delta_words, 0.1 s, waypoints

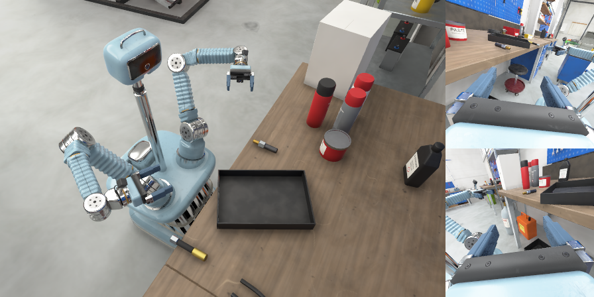R -213 843 547, 85 7 53, 53 -3 -85, 94. L 74 831 1025, -5 7 -100, -100 -1 5, 94. Camera 1781, 0 78 63, 100 1 0

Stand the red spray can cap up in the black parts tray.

R up 9 L up 10
